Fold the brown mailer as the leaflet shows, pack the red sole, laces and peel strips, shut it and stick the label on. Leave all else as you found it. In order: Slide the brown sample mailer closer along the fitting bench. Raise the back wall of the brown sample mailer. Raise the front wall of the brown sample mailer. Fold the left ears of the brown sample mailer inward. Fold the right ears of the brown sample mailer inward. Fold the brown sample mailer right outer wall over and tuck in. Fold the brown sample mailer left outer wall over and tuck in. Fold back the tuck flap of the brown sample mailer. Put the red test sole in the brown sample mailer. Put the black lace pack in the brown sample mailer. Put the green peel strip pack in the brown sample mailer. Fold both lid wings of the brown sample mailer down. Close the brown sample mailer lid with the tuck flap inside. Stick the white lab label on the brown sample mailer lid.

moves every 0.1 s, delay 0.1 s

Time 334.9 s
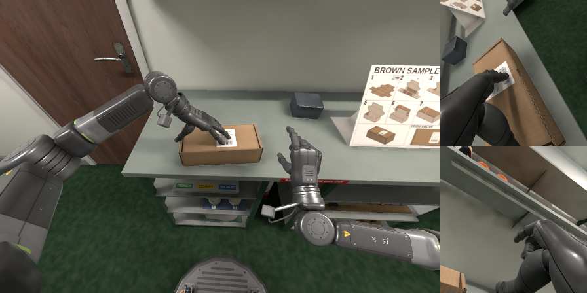C550 R549591331492529595509405530051t515502624i515592626m507543574r490540566l479539560e625588255 L482608347488599501401488490096t511530614i525372612m504351606r484365607l463380588e404575301 E503545

L499509500
hold
hold
Lr500501500
hold
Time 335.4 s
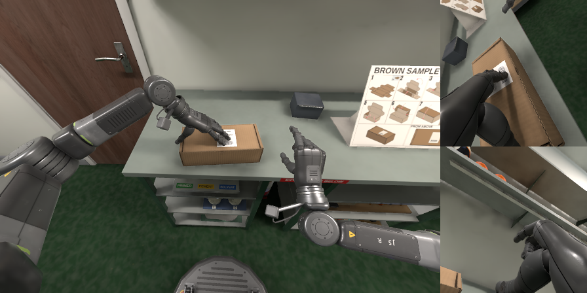C549 R549591331492529595509405530051t515502624i515592626m507543574r490540566l479539560e626588255 L482609347491600501401491490096t511530614i525370610m504351606r484365607l463380588e403575301 E503545

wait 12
L501504500
L502496501
L505489502
L513489506i500499499
L518493509
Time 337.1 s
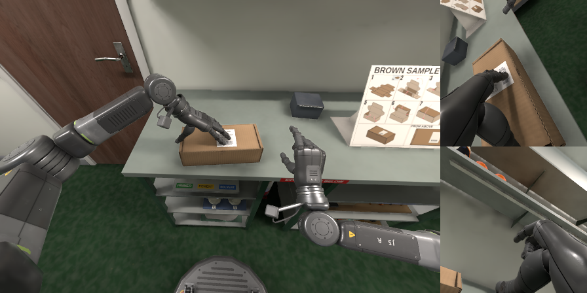C550 R549591331492529595509405530051t515502624i515592626m507543574r490540566l479539560e626588255 L483607348489599501401489490096t511530614i526372612m504351606r484365607l463380588e406574302 E503545

L514502506
L506507502
L500511499
L499510499
L498509499
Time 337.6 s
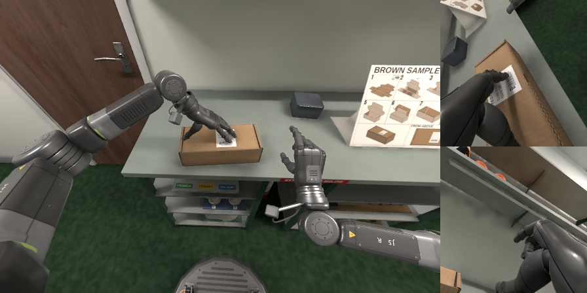C550 R549591331492529595509405530051t515502624i515592626m507543574r490540566l479539560e625588255 L488609350489599501401489490096t511530614i525371611m504351606r484365607l463380588e409575304 E503545

hold
hold
hold
hold
R500499500
hold
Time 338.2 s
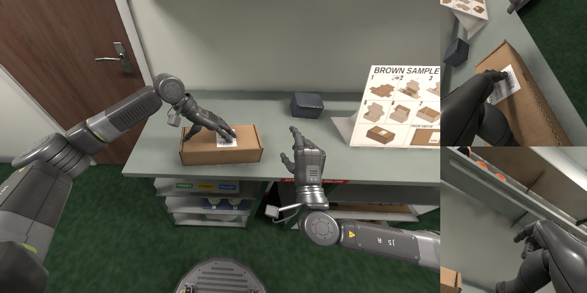C549 R549591331492529595509405530051t515502624i515592626m507543574r490540566l479539560e626588255 L488609350491600501401491490096t511530614i525369610m504351605r484365607l463380588e409575304 E503545

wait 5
Lr500499500
R500500501 Lr500501502
Lr500500501
hold
Lr500501500
Lr499499498
Lr499497496
Lr499498497
Lr500501500
